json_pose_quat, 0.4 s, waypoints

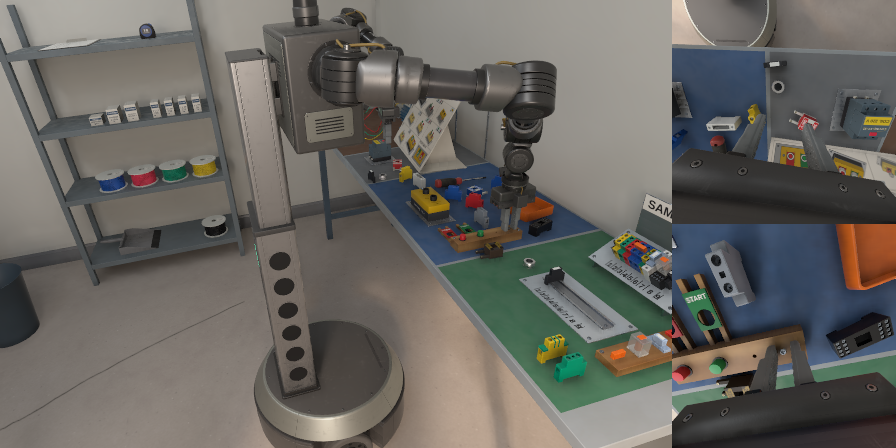R 532 -235 39, 0 0 -100, 100 -1 0, 19. L 381 334 156, 0 0 -100, 20 98 0, 50. Base. Camera -192 -1201 698, 19 86 -48, 96 -26 -8
{"right": {"position": [0.532, -0.235, 0.039], "rotation": [0.001, 0.709, 0.705, -0.002], "gripper": 0.019}, "left": {"position": [0.381, 0.334, 0.156], "rotation": [0.000, 0.101, 0.995, -0.002], "gripper": 0.050}, "base": [0.000, 0.000, 0.000]}

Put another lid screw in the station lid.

{"right": {"position": [0.531, -0.236, 0.038], "rotation": [0.000, 0.710, 0.704, -0.002], "gripper": 0.000}, "left": {"position": [0.380, 0.335, 0.156]}}
